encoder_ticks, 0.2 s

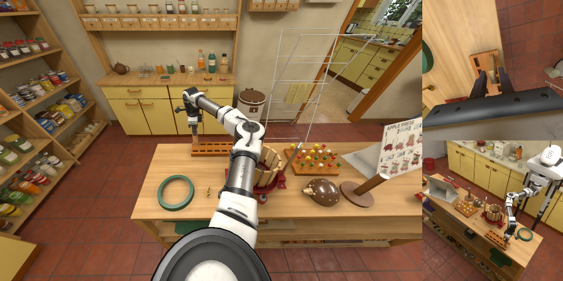R joints 25 92 -91 66 -88 89 -50, 874 95 136, 0 1 -100, 100 2 0, 27. Torso joints 670. Base. Head 0 44. Camera 252 0 665, 72 0 -69, 0 -100 0
2331,3092,1010,2804,1052,3064,1480,27,670,0,0,2048,2048,2549

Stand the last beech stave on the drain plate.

2331,3092,1010,2804,1052,3063,1480,0,670,0,0,2048,2048,2549
